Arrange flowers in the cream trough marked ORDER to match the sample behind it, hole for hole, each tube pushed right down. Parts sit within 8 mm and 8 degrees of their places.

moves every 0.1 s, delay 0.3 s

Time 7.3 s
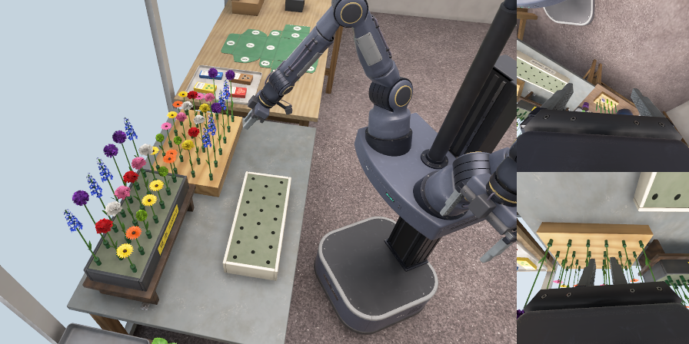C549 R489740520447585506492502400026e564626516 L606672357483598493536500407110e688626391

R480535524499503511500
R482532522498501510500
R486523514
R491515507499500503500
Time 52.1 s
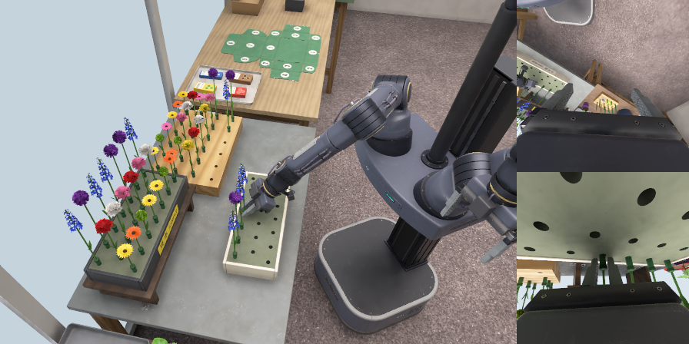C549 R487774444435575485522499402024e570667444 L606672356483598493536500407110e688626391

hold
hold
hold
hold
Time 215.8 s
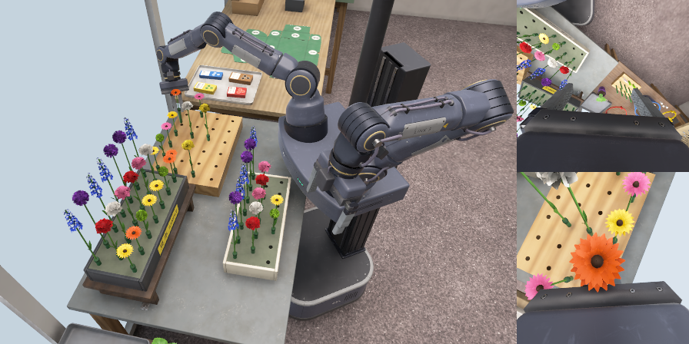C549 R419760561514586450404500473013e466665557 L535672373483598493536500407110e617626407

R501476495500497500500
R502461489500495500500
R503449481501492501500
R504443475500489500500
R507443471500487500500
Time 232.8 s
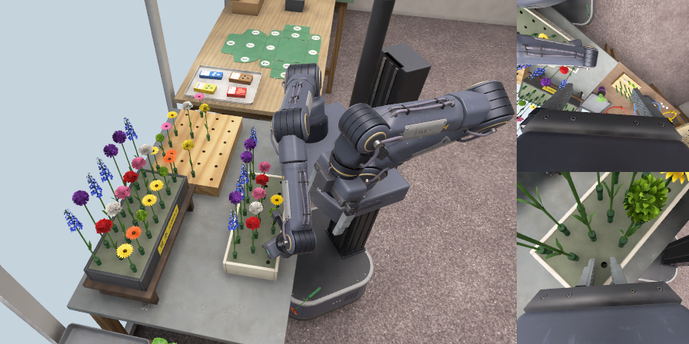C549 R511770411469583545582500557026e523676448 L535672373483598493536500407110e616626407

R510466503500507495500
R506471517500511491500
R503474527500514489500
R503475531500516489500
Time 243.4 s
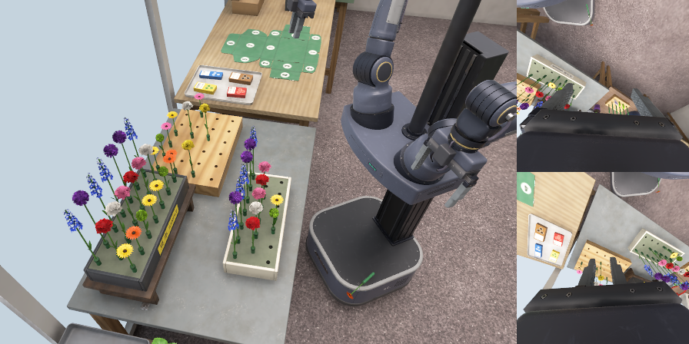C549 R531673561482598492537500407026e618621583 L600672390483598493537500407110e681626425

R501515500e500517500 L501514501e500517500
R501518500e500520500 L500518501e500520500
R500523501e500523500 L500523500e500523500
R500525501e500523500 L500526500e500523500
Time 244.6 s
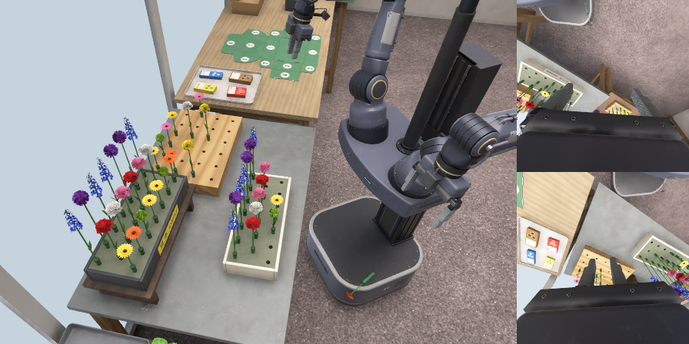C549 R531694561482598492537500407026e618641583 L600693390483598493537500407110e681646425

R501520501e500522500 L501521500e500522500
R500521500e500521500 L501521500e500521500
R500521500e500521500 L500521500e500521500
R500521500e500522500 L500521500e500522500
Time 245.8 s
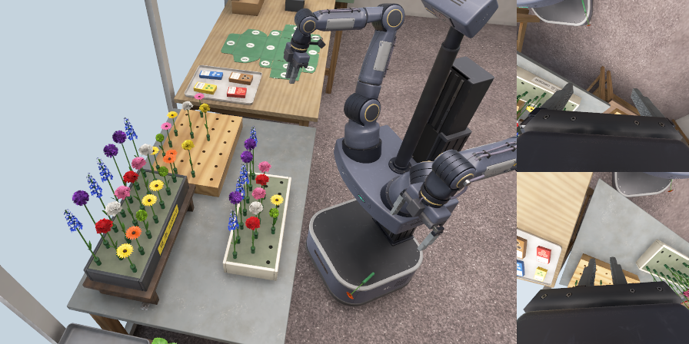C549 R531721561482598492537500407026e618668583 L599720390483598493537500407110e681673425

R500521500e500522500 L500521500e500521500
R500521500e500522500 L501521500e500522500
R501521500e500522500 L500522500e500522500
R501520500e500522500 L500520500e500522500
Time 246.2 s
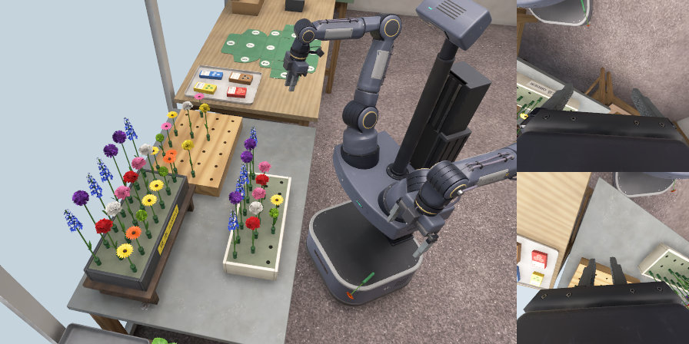C549 R531730562482598492537500407026e618677583 L600729390483598493537500407110e681682425

R500517500e500522500 L500517500e499521500
R500512500e499518500 L500511501e499518500
R500507500e500511500 L500507501e500511500
hold
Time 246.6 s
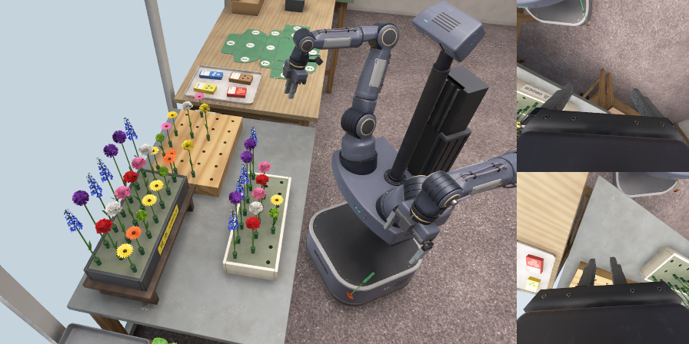C549 R532739561482598493537500407026e618686583 L600738390483598493537500407110e681691425

hold
L501502500500500500460
L501508501501500498460
L500516502503499496460
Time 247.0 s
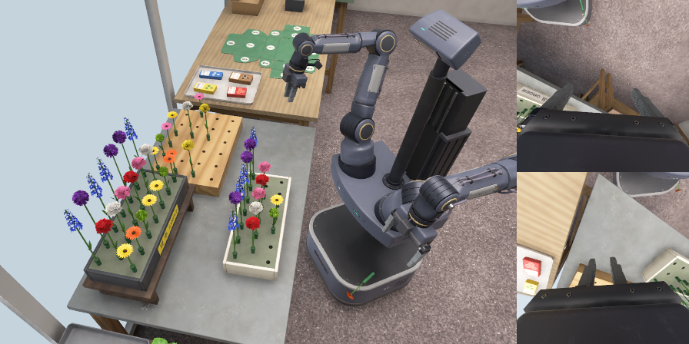C549 R531742561482598492537500407026e618691583 L600741390483598493537500407110e681696425

L499531503506499493500
L499544504508499490500
L500553506509498489460
L500557507510498488460
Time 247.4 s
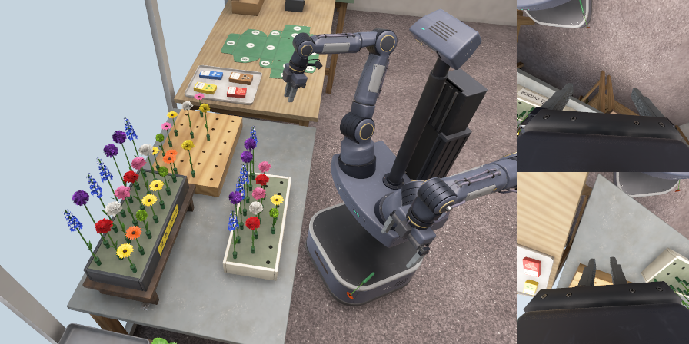C549 R532742562482598492537500407026e618691583 L600744391485599495537501407110e679695425

L501558508510498489460
L502558508510499490460
L503557508509499492473
L504557508509498494500
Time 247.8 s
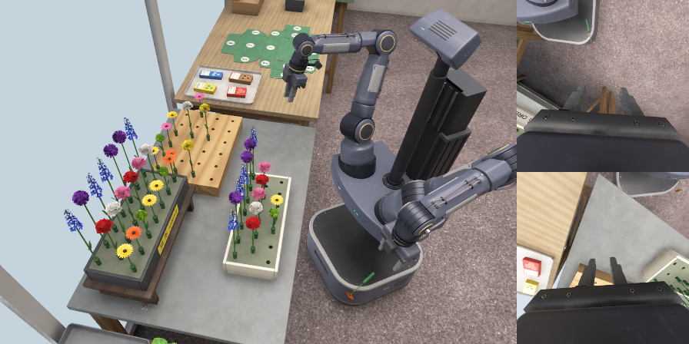C549 R532742561482598492537500407026e618691583 L599765393500600507540506408056e666690425

L504557509509498495500
L505556509509498496500
L506556509509498497500
L506555510509498498500
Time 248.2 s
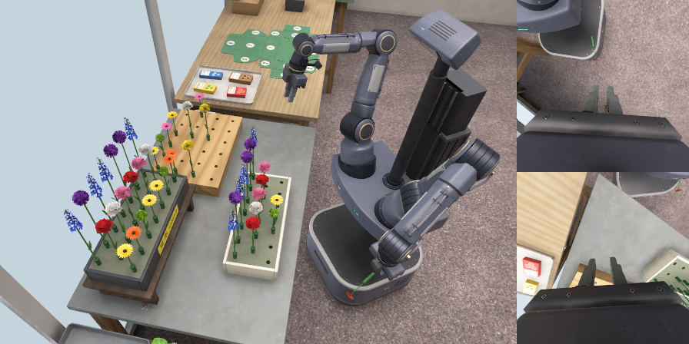C549 R531742561482598492537500407026e618691583 L600789396513597521543514411014e641686424

L506556511509498499500e452532469
L507556511509498501500e460538465
L507556511509498502500
L507555511509497503500
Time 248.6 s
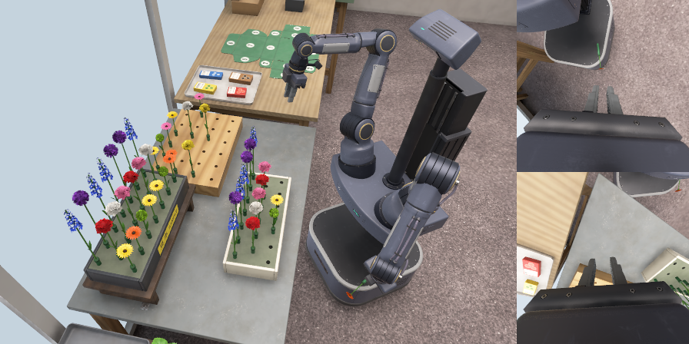C549 R531742561482598492537499407026e618691583 L602812400517592534546523414014e616693416

L507556511509497503500
L508555511509496504500
L508556512508496505500
L508556513508495506500
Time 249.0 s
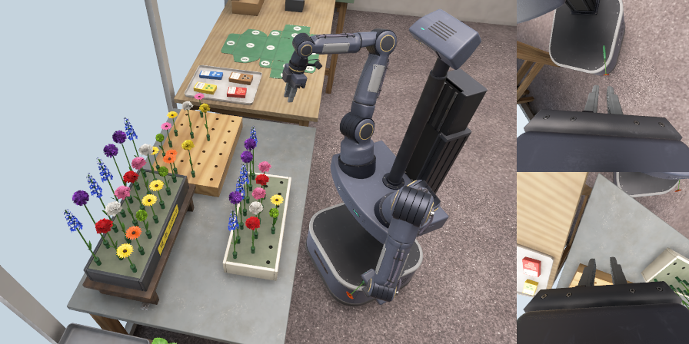C549 R531742561482598492537499407026e618691583 L605836405515587547549535420014e602710400

L508555513507494507500
L508554513507494508500e521561470
L508556515507493508500
L507555516506493509500
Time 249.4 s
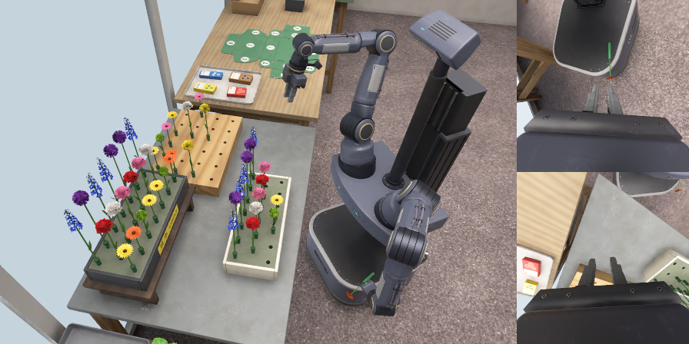C549 R531742561482598492537499407026e618691583 L608859410507581558551548428014e602734383

L507555516505492509500
L505554517505492509500
L502550520504493507500
L501545522503494506500
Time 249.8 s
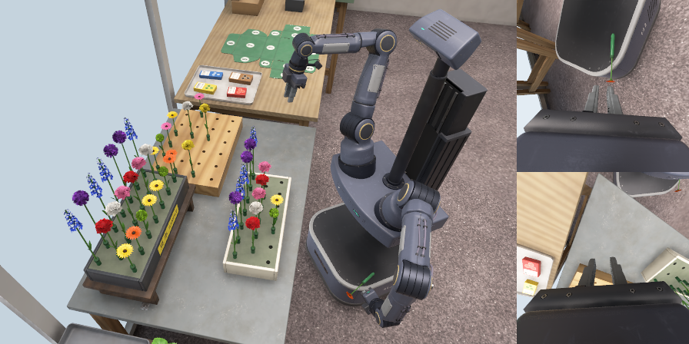C549 R531742561482598492537499407026e618691583 L611882416492574566551560438014e613760372

L498531518501496504500
L498519513
L498508507
hold
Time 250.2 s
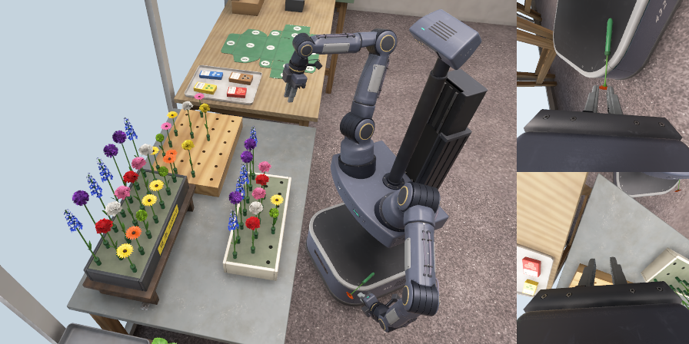C549 R531742561482598492537499407026e618691583 L613903423478568570550569448014e626786371

L500500500500500500500
hold
hold
hold
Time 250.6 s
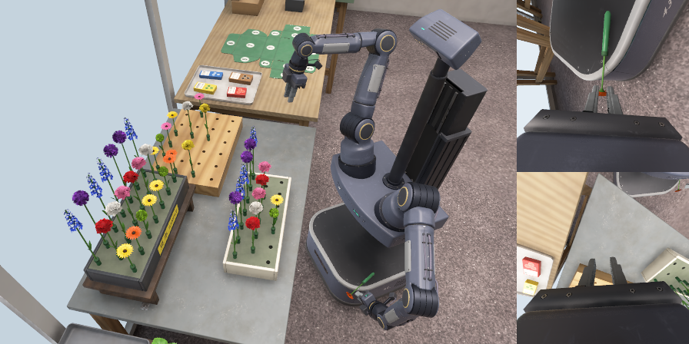C549 R531742561482598493537500407026e618691583 L612908427476568570549570449014e628791372

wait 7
L498505505
L496510511
L494513515
L495512513
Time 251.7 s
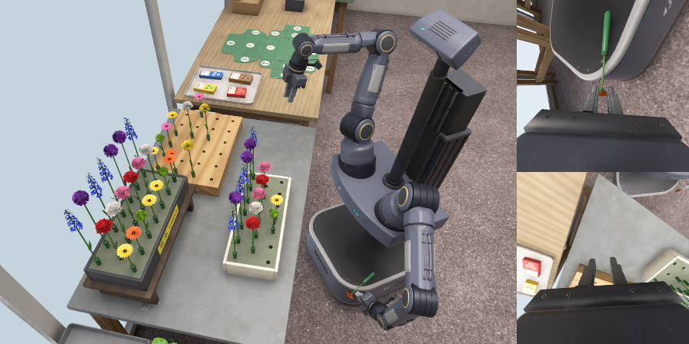C549 R531742561482598493537500407026e618691583 L612908427476568570549570449014e627792372

L497508509
hold
hold
hold
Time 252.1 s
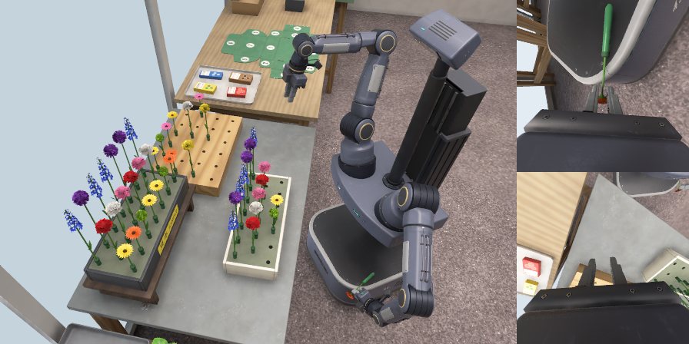C549 R531742561482598493537500407026e618691583 L610913432476567570549570449014e627797374

L500500501
L499502502
L499503504
L499504504
L499503504
hold
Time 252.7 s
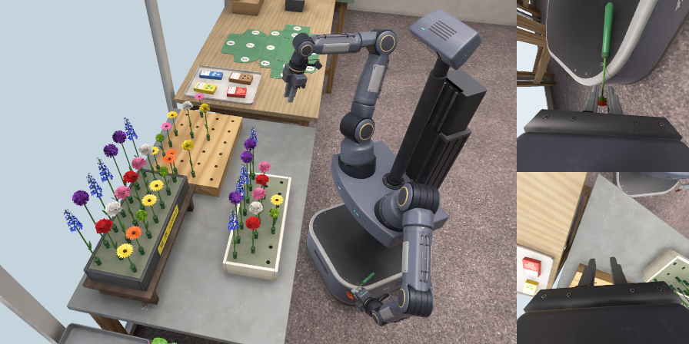C549 R531742561482598493537500407026e618691583 L610914433476568570549570449014e626799375

hold
hold
hold
L500500500500500500492
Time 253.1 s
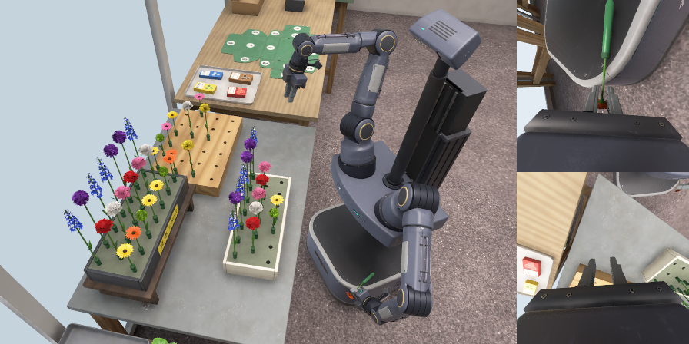C549 R531742561482598493537500407026e618691583 L609915435476568570549570449014e626800376

hold
hold
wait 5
L500496500
L501491500
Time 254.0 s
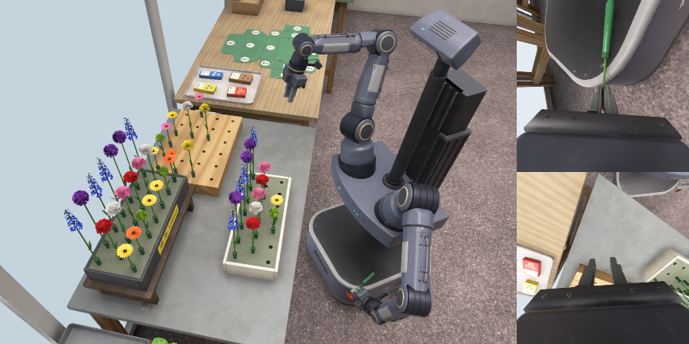C549 R531742561482598493537500407026e618691583 L609915435476567570549570449004e626800376

L501485497e499485494
L503480493e498482493
L504479489
L504482488
L503489492
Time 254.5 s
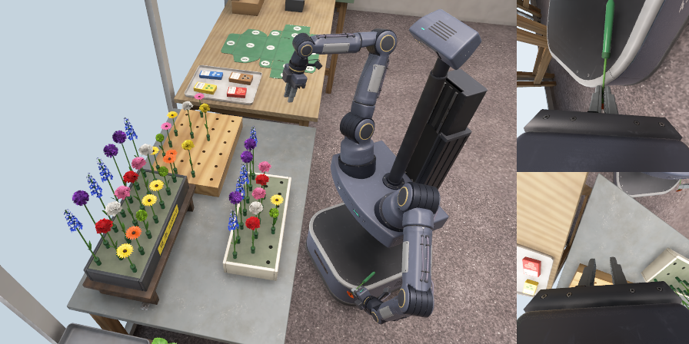C549 R531742561482598493537500407026e618691583 L609912434476568570549570449004e626797375

hold
hold
hold
hold
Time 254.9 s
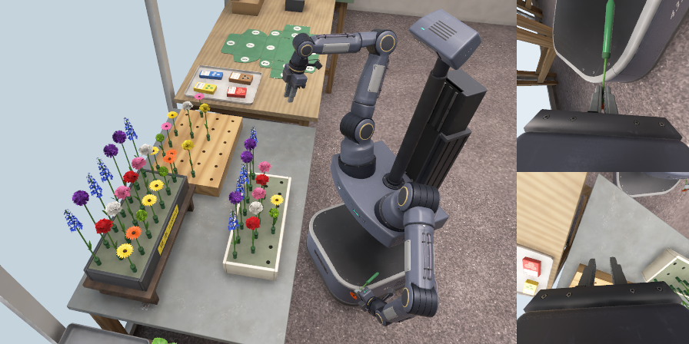C549 R531742561482598493537500407026e618691583 L611905430476568570549570449004e627789372

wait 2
R501499501 L500499500
R501496501e500496500 L500496500e500496500
R500491501e500491500 L500491500e500491500
R500486500e500486500 L500486500e500486500
R500483500e500482500 L500482500e500483500
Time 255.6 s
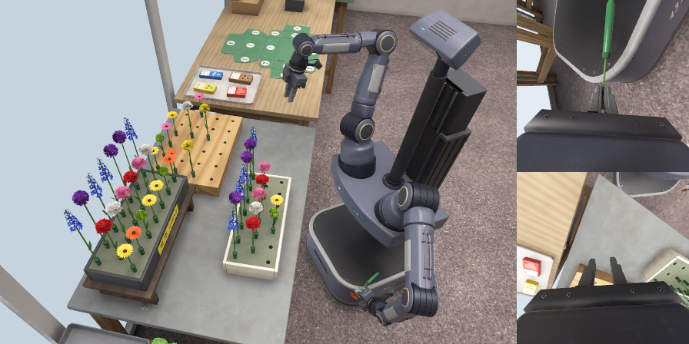C549 R532742561482598493537500407026e618691583 L611905430476568570549570449004e627789372

R501478500e500479500 L500478500e500479500
R501475501e500478500 L500475500e500475499
R501472501e500478500 L501472500e501473498
R500475501e500478500 L500475500e500475499
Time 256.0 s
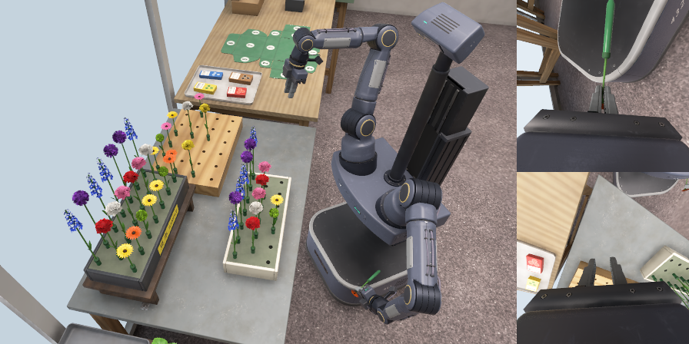C549 R531736561482598492537500407026e618686583 L611899430476568570549570449004e627784372

R500476500e499478500 L500476500e500477500
R500478500e500478500 L500478501e500478500
R501479501e500478500 L501478501e500479500
R501479501e500478500 L500478500e500479500
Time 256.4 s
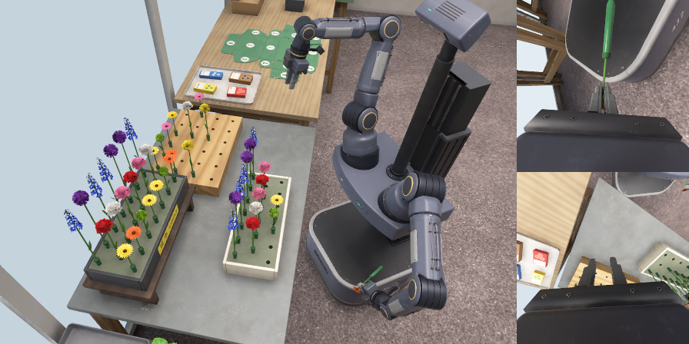C549 R531725561482598492537500407026e618677583 L611888430476568570549570449004e627774371

R501477501e500478500 L500477500e500478500
R500478500e500478500 L500479500e500479500
R500477500e500478500 L501477500e500478500
R501479501e500478500 L500478500e500478500
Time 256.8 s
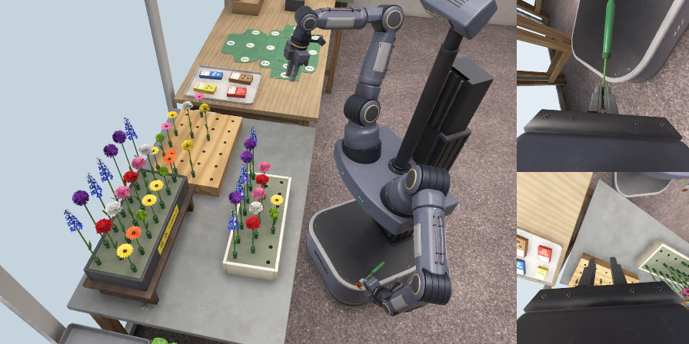C549 R531716561482598493537500407026e618668583 L611879430476568570549570449004e627765371

R501479501e500478500 L500478500e500479500
R501478501e500478500 L500478501e500479500
R500478500e500478500 L501478501e500479500
R501477500e500478500 L500478500e500478500
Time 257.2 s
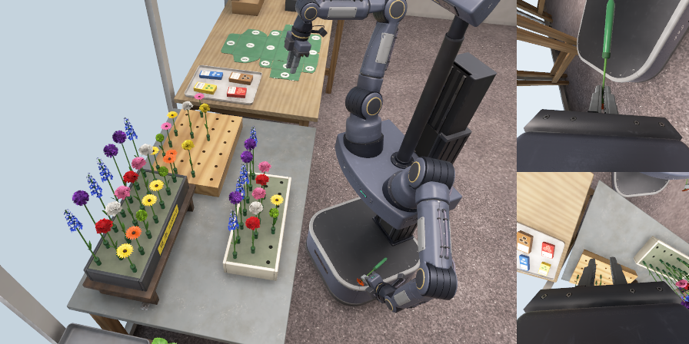C549 R531707561482598493537500407026e618659583 L611870430476568570549570449004e627755371

R501477501e500478500 L500477500e500477500
R501478501e500478500 L500478500e499478500
R500479501e500478500 L501479500e499479500
R500479501e500478500 L500478500e500479500
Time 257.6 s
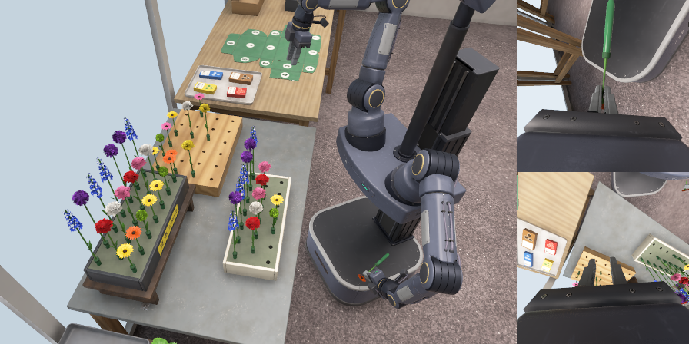C549 R531698561482598493537500407026e618650583 L611861430476568570549570449004e627747371

R501478501e500478500 L500477501e500478500
R501478500e500478500 L500477501e500478500
R501477500e500478500 L501478500e500478500
R500478501e500478500 L501478500e500478500
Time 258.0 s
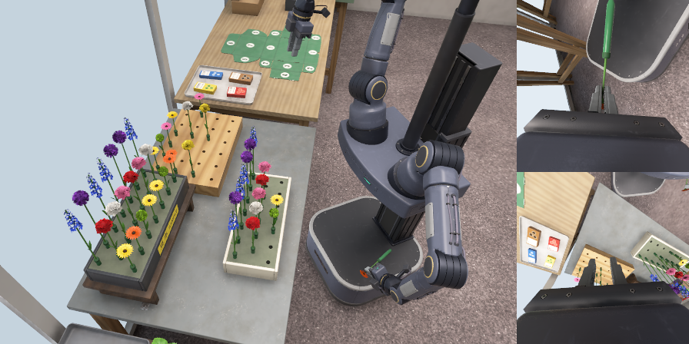C549 R531689561482598493537500407026e618641583 L611852430476568570549570449004e627738371

R501478501e500478500 L501478500e500479500
R501479501e500478500 L500478501e500479500
R501481500e500478500 L500481500e500482501
R500485501e500480500 L500485500e499485502
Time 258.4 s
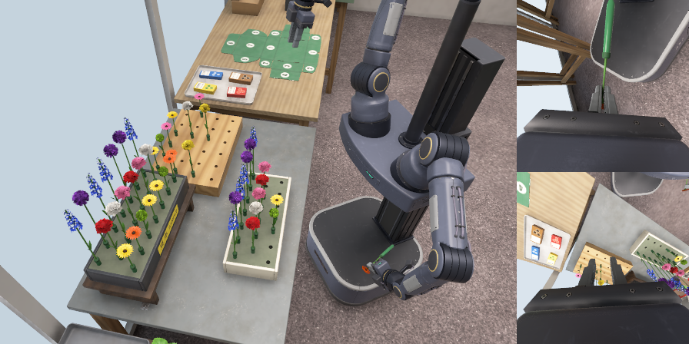C549 R531680561482598493537500407026e618632583 L611843430476568570549570449004e627729371

R501490501e500486500 L500490500e499491501
R501495501
hold
hold
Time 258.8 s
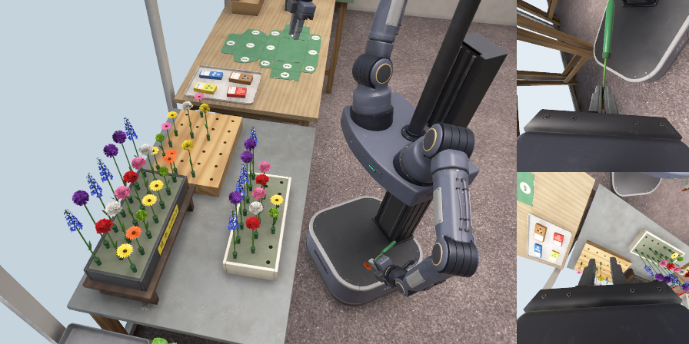C549 R531673561482598492537500407026e618623583 L611836430476568570549570449004e627721372

hold
hold
L496494499498501498500
L490489498496502497500
L482483496493503495500
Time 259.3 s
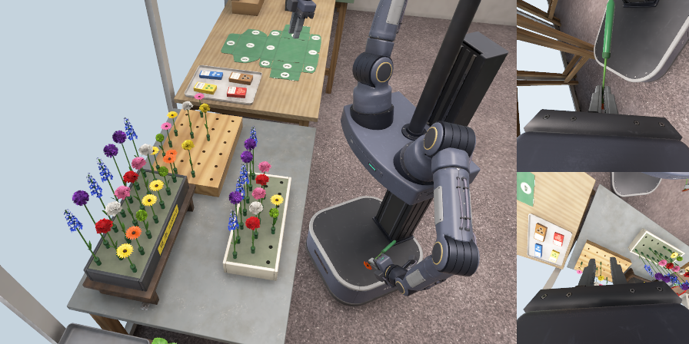C549 R531673561482598493537500407026e618622583 L611836430476568570549570449004e627720372

L475478494491504493500
L468470493488505491500
L463465492485505490500
L461463492482504492500
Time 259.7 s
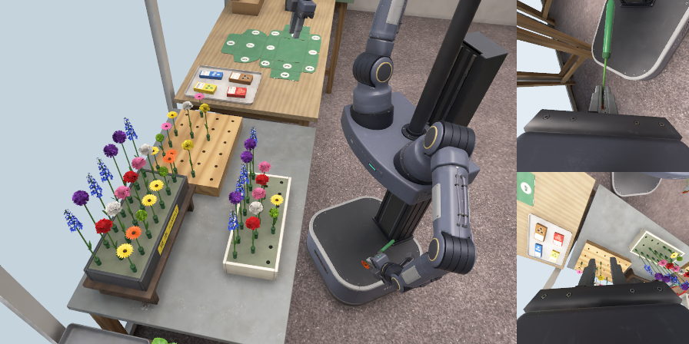C549 R531673561482598493537500407026e618622583 L606831429482574565551564443004e616710372

L461463492481503494500
L462463492480503496500
L464464493480502498500
L466465494480502501500
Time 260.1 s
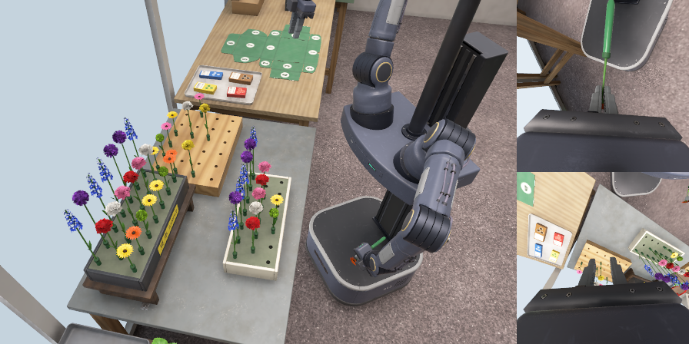C549 R531673561482598493537500407026e618622583 L592819426494586551554546429004e598693378

L467466494481502504500
L468467494481503506500
L470468495481503507500
L471469495481503508500
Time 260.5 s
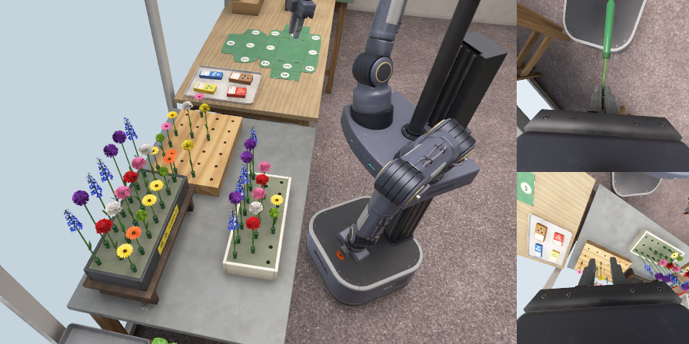C549 R531673562482598493537500407026e618622583 L577805423498597525553522418004e582670396

L472470495483504510500e501476522
L473470496484505511500e506481511
L474470495485505512500e508484506
L475471496486506513500e507488504
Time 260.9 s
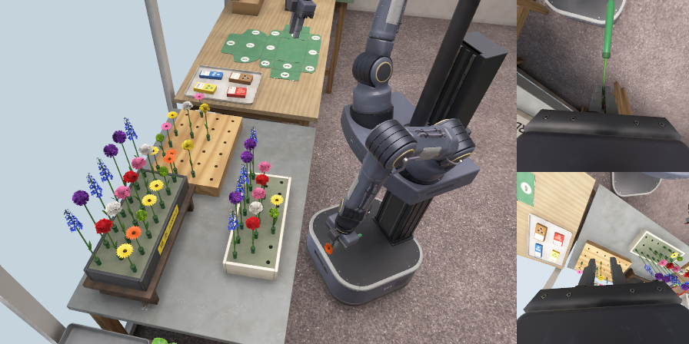C549 R531673562482598493537500407026e618622583 L564791421489599498548504412004e577656412

L475472496487507514500
L475472496488508515500
L476472496490508516500
L476472496491509517500
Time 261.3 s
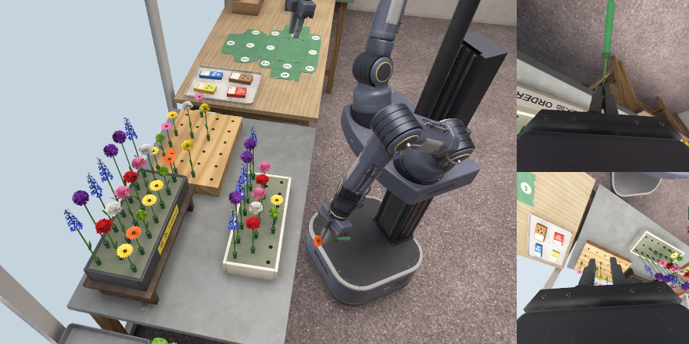C549 R531673562482598492537499407026e618621583 L553779419471593479542492409004e580648416

L477473496492509516500
L478474496493510516500
L478474496495510517500
L478473496496511518500
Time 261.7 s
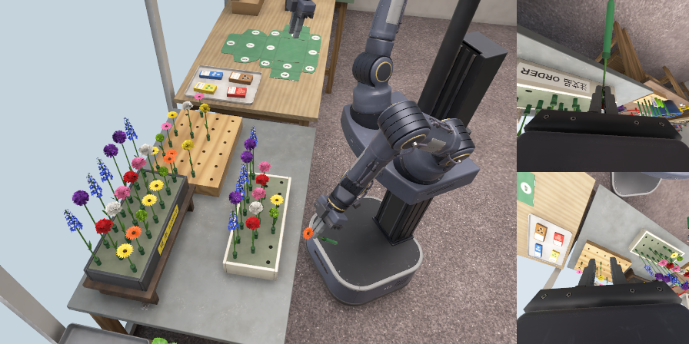C549 R531673562482598492537499407026e618621583 L543768417449581470533487407004e583646414

L477473496497511517500
L478473496499512517500
L477473496500512517500
L478475496501512516500
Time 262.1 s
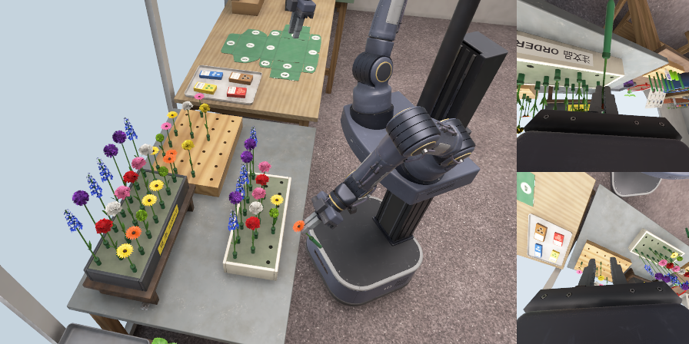C549 R531673562482598492537499407026e618621583 L533757416428564474523486404004e587646408

L476475497502513516500
L476476496504514515500
L477477496505514515500
L479482496505513513500
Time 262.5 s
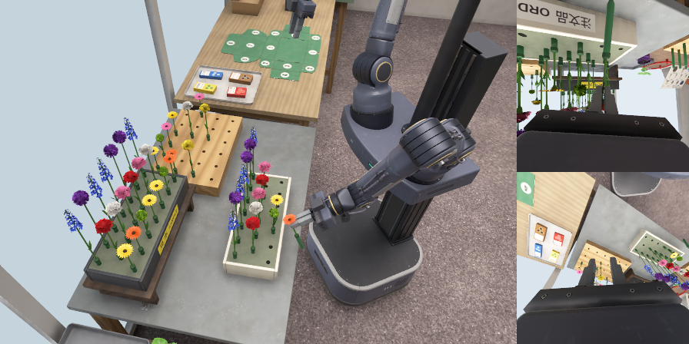C549 R531673562482598492537499407026e618621583 L523747414412545487510490401004e593648400

L480488497505512512500
L485497498504509508500
L492504499503506505500
L498505501
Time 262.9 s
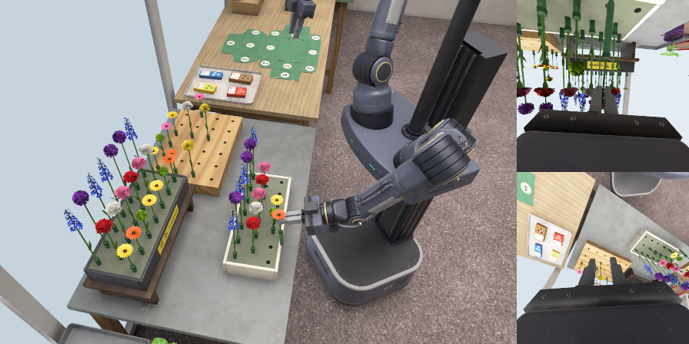C549 R531673562482598492537499407026e618621583 L514738413404526506492496400004e599652392

hold
hold
L501499500
hold
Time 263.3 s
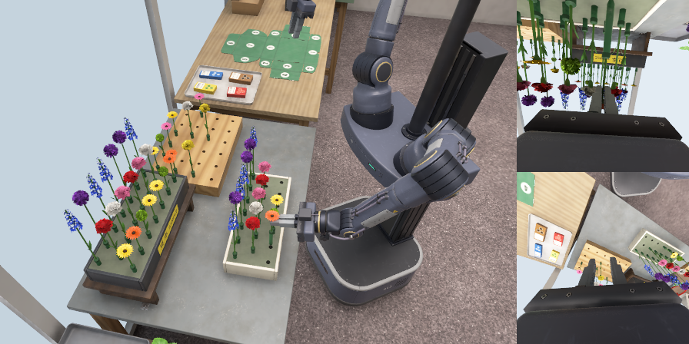C549 R531673561482598492537499407026e618621583 L509739412403518517483500401004e599659388

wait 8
L502503500
L502507500
L501509500
L501510500
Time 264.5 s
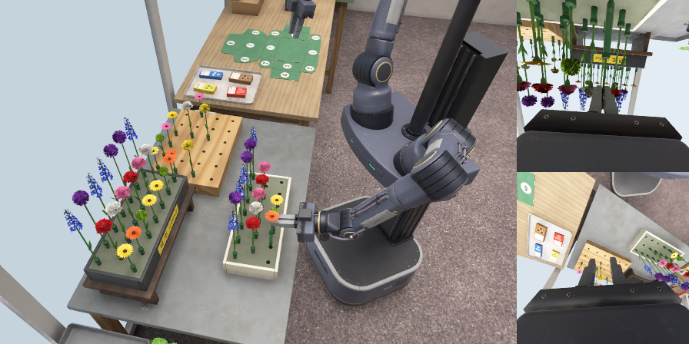C549 R531673562482598492537499407026e618621583 L509739412403518516483500401004e599659388

L501511500
L501511500
L500506501
L501502501
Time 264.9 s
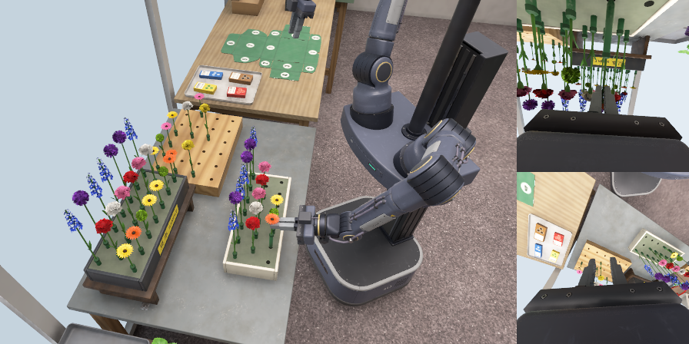C549 R531673562482598492537499407026e618621583 L509743412403518516483500401004e598662387

hold
hold
hold
L501508500
L501516500
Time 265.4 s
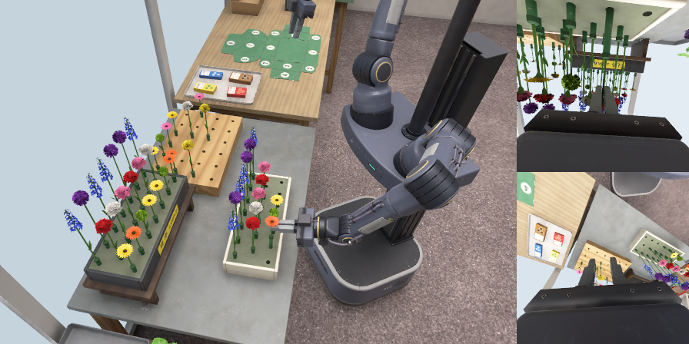C549 R531673562482598492537499407026e618621583 L509745412403518516483500401004e597665386

L501521500
L500519499
L501514500
L501509500500500500522
hold
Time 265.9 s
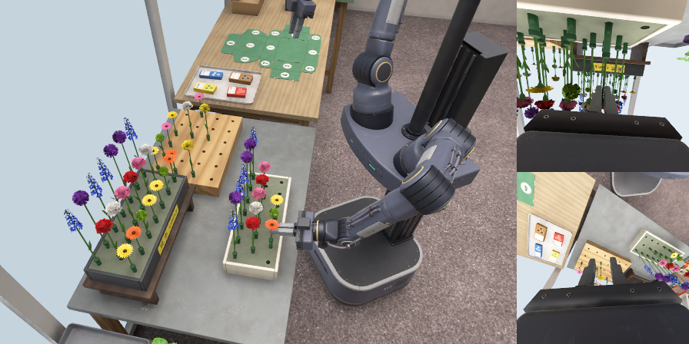C549 R531673562482598492537499407026e618621583 L509751412403518517483500401004e595670385

hold
hold
hold
hold
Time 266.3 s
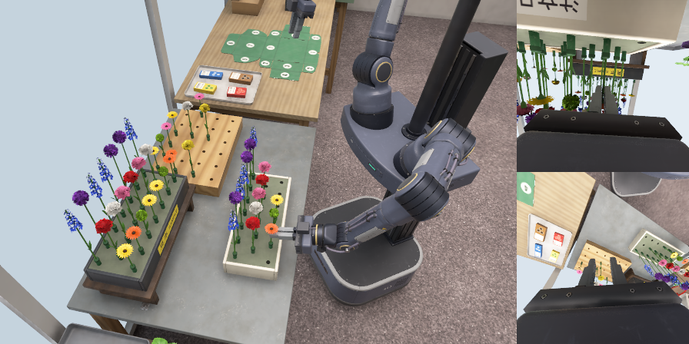C549 R531673562482598492537499407026e618621583 L509755412403517517483500401004e594674385

hold
hold
R498502500499498500500 L508498499
R493506501497495501500 L518496498
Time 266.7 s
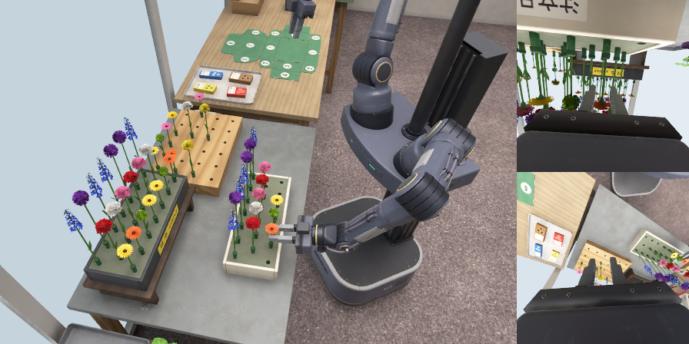C549 R531673562482598492537499407026e618621583 L509755412403518516483500401026e594674385

R486512502495490502500 L530492495500500499500
R481518503493485503500 L539485493500500497500
R478521504491483505500 L541471490501499491500
R478523505490483507500 L539457488501498485500
